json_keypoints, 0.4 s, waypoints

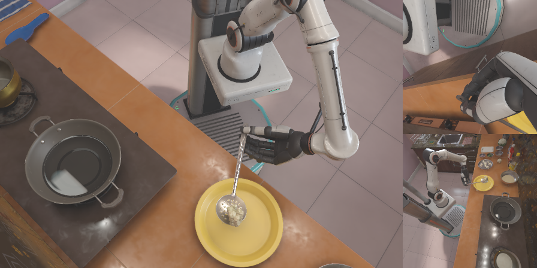R 389 -122 155, -56 -82 -10, -12 20 -97, 0, tips 21 57 176, 31 74 178, 6 76 177, -17 76 173, -39 73 155. Camera 826 -488 1122, -43 21 -88, 32 94 6
{"arm": {"points": [456.2, -23.5, 166.8, 390.4, -124.3, 164.3, 388.0, -120.3, 144.9], "thumb": [21.4, 56.8, 176.0], "index": [31.2, 74.3, 178.3], "middle": [6.0, 76.1, 177.1], "ring": [-17.3, 76.4, 172.5], "little": [-39.2, 73.2, 155.2]}}

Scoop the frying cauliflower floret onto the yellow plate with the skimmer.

{"arm": {"points": [481.5, 12.6, 132.6, 414.8, -87.6, 128.1, 412.3, -83.1, 108.8], "thumb": [24.1, 81.1, 166.1], "index": [29.3, 61.1, 173.0], "middle": [6.2, 72.0, 175.1], "ring": [-16.2, 67.6, 168.2], "little": [-38.9, 72.9, 155.1]}}
